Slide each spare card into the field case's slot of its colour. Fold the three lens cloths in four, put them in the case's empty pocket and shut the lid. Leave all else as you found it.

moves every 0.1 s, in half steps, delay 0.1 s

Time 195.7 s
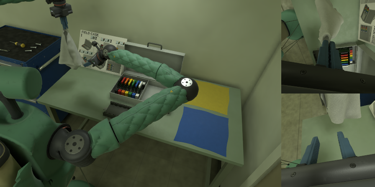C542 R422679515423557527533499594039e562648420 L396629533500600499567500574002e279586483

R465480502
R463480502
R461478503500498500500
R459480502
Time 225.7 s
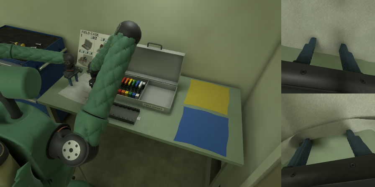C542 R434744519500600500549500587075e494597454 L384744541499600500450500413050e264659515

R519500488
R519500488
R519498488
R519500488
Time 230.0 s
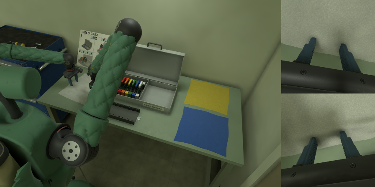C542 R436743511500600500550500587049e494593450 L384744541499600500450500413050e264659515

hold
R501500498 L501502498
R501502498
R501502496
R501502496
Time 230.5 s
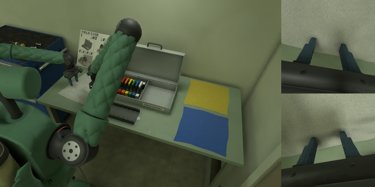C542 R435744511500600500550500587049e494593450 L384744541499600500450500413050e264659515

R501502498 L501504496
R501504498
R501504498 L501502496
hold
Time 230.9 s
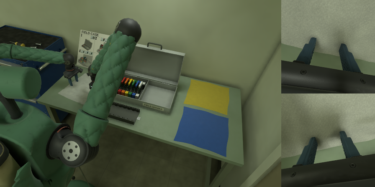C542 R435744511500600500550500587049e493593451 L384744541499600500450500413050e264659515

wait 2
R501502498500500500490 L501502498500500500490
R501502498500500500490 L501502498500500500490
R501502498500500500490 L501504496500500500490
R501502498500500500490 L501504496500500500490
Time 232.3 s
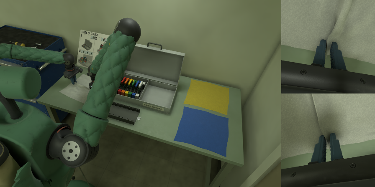C542 R435744511501600500550500586003e493593451 L384744542500600500450500413008e264659515

hold
hold
L501504498500500500495
hold
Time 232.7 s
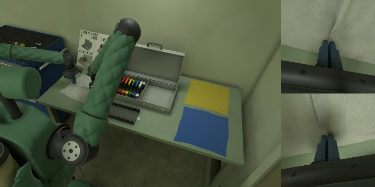C542 R435744511501600500550500586002e493593451 L384744541500600500450500413002e264660515

R501504498
hold
hold
R501502496
hold
L501502496
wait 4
L501504498
R501504498
hold
R501502498 L501502498
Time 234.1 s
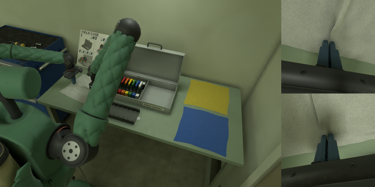C542 R435744511501600500550500586002e493593451 L384744541500600500450500413002e264660515

hold
L501504496
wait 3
L501502498
hold
hold
L499504496
hold
hold
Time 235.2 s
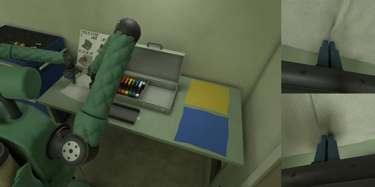C542 R435744511501600500550500586002e493593451 L384744541500600500450500413002e264660515

hold
hold
hold
L501502496
hold
hold
L501504496
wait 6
R501492498501500503500 L499492496498502499500
R501480498 L499480496
R501464498 L499464496
R501452496 L500452494
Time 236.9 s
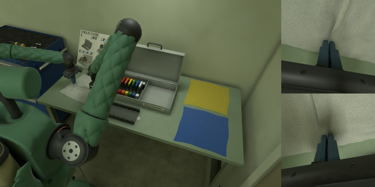C542 R436743511500600500550500586002e494593450 L384743541500600499450500414002e264660515

R501446496502498501500 L498444493e499482497
R501442498 L499442496500498500500e503476497
R500442500500498500500 L499440496
R503442499 L499442496500498500500
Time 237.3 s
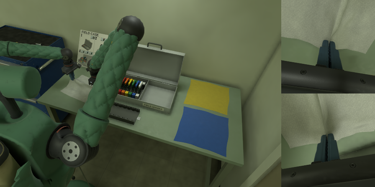C542 R435733511500600501550499587002e497588444 L383733541500600500450500413002e262655513

R502442501500498500500 L499440496500498500500
R501442498 L499442496
R500442500500496500500 L499440496500498500500
R502442501500496500500 L498444495500496500500e503480497
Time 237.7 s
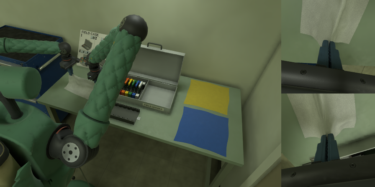C542 R435721511500600501549500587002e500584437 L383721540500600500451500413002e261651511

R501448509500490500500 L491448488500488500500
R500456517500482500500 L483454481499480502500
R500468523500476500500 L478466477499476502500
R496478528500472500500 L477476475500474500500
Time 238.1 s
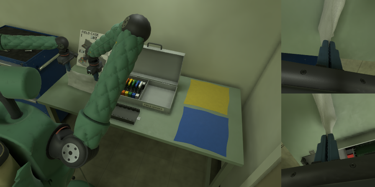C542 R435711513500600500542500591002e503583433 L381711539500600500458500409002e259647509

R496488528500472500500 L478486473500472500500
R494492528500472500500 L480490474500472500500
R496492530500472500500 L480494472500472500500e485498488
R494496530500472500500 L483496471500472500500
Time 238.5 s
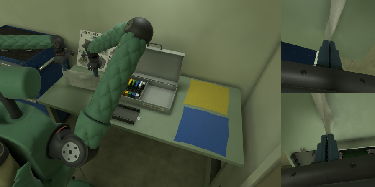C542 R434708520500600500523500597002e505587436 L376708534500600500476500403002e253647505

R489496530502472501500 L485496471500470500500
R489498530502472501500 L485498471499472502500
R487498529500472500500 L487496472499472502500
R487498531500472500500 L489496471500472500500
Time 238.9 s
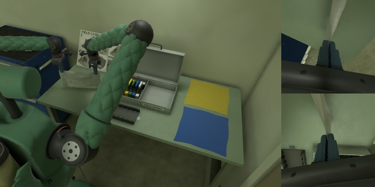C542 R432708527500600500503500600002e506592441 L372708529500600500496500400002e249647502

R485498531500472500500 L489496471500472500500
R483496530502472501500 L491498471500472500500
R482498527502470501500 L493496472500470500500e494496494
R479496529502472501500 L495496473500472500500
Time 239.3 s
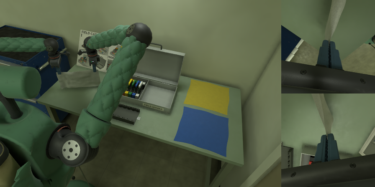C542 R429708533500600500483500599002e505597447 L370708523500600500517500401002e246647500

R479496529500472500500 L495494473500472500500
R479496529500472500500 L497496473500472500500
R475498527500472500500 L499498474500472500500
R473498527500472500500 L501498473500472500500
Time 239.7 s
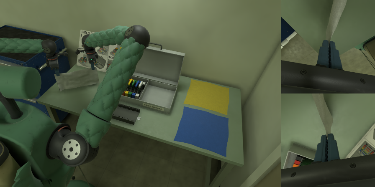C542 R425707540500600500463500593002e503602453 L369707518500600500536500407002e244646498

R473496527502472501500 L501496475500472500500
R473496527502472501500 L502494475500472500500
R472496524500472500500 L504496476500472500500
R468496525500472500500 L506496477500472500500e509490503
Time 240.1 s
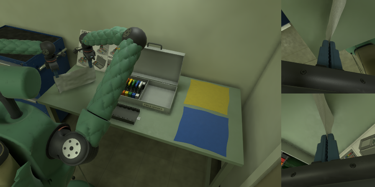C542 R419707546500600500446500584002e500607458 L368707514500600500554500416002e244646497

R468498523500472500500 L506496479500472500500
R467496522502472501500 L507496479500472500500
R465498521502472501500 L507498479500472500500
R465496521502472501500 L509496480500472500500
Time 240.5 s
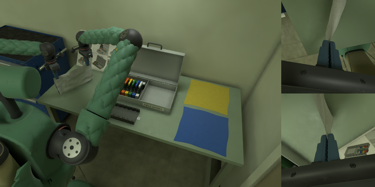C542 R412707551500600499430500571002e495611464 L369707510500600500570500428002e245644497

R464496519500472500500 L511496481500472500500
R464498517500472500500 L512496483500472500500
R464498517500472500500 L512496485500470500500
R463496514500472500500 L511496487500472500500e514490507
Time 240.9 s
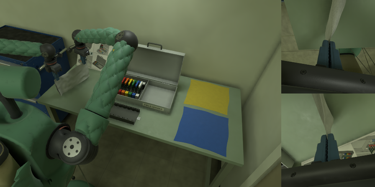C542 R405707556500600499417500556002e490616469 L371707506500600500583500444002e246642498

R466496513502474501500 L513496488500474500500
R469496508502478501500 L512496490500478500500
R476496506502484501500 L510498491500482500500
R482496504500488500500 L506498494500488500500
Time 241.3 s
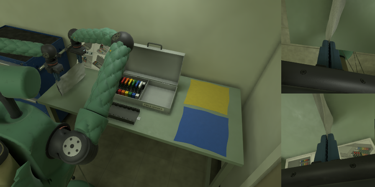C542 R398707559500600500408500540002e485619472 L373707504500600500592500460002e249640499

R491498501500492500500 L504496495500494500500
L503496497
hold
hold
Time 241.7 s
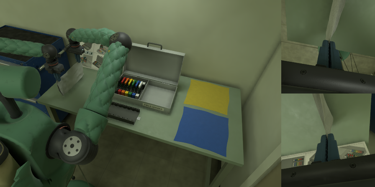C542 R395707560500600499406500534002e483620474 L374707504500600500594500465002e250639500

hold
hold
hold
hold
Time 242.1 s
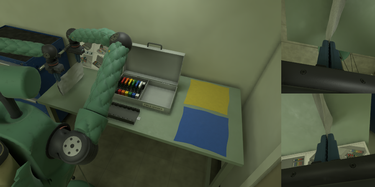C542 R395707560500600500406500534002e483620474 L374707504500600500594500465002e250639500

R508500495501500503500 L508502495501498503500
R515506493502502505500 L515508493502498505500
R525512490504502508500 L525516490504500508500
R528518487503500510500 L530518487503500510500
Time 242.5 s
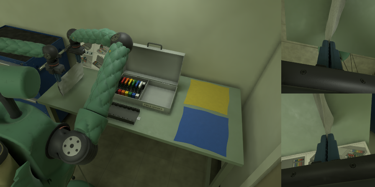C542 R396708560498600500406498534002e485621473 L375708504499600501594501466002e252638501

R533520486504500512500 L531522486504500512500
R533522486504500512500 L533522486504500512500e562482535
R533522486506500513500 L533524486504500512500e568482535
R531524486505500515500 L533522486506500513500
